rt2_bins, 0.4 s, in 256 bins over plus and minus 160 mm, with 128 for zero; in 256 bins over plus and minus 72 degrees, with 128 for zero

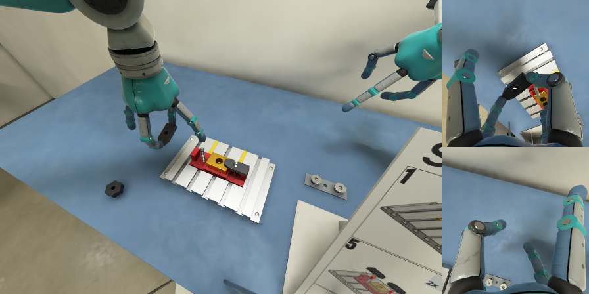R 433 -376 164, 49 -11 -86, -77 -52 -37, 43, tips 0 -28 123, 93 0 112, 0 28 123, -96 0 109. L 384 80 116, -1 1 -100, 95 -31 -1, 48, tips 0 31 123, 75 0 122, 0 -31 123, -75 0 122. Base. Head -6 52. Camera 151 -8 352, 61 -6 -79, -10 -99 0

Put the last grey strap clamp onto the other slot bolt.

0 128 128 128 128 128 128 168 128 128 128 128 128 128 128 128 128 128 128 128 122 107 125 128 128 181 188 128 128 128 128 128 128 128 128 128 128 128 128 128 128 128 128 128
